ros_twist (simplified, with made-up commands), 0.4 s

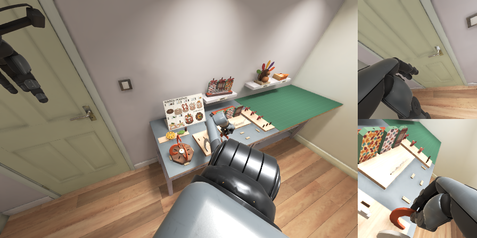R 178 -769 146, -1 0 -100, -52 -86 1, 0, tips 17 38 123, 24 54 124, 6 54 124, -13 40 64. L 588 -79 661, 0 0 -100, -100 0 0, 96, tips 17 13 122, 29 -106 123, 6 -107 125, -18 -107 121. Camera 100 -69 814, 44 -62 -65, -81 -59 0

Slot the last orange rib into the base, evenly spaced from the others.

right_twist: {linear: {x: -0.001, y: -0.001, z: 0.024}, angular: {x: 0.00, y: 0.00, z: 0.00}}
right_gripper: {position: 0.000}
right_thumb: {thumb_x: -0.001, thumb_y: -0.001, thumb_z: 0.002}
right_index: {index_x: -0.002, index_y: -0.001, index_z: 0.000}
right_middle: {middle_x: 0.000, middle_y: -0.003, middle_z: -0.001}
right_ring: {ring_x: 0.000, ring_y: 0.000, ring_z: -0.010}
left_twist: {linear: {x: 0.000, y: 0.000, z: 0.000}, angular: {x: 0.00, y: 0.00, z: 0.00}}
left_gripper: {position: 0.096}
left_thumb: {thumb_x: 0.000, thumb_y: 0.000, thumb_z: 0.000}
left_index: {index_x: 0.000, index_y: 0.000, index_z: 0.000}
left_middle: {middle_x: 0.000, middle_y: 0.000, middle_z: 0.000}
left_ring: {ring_x: 0.000, ring_y: 0.000, ring_z: 0.000}
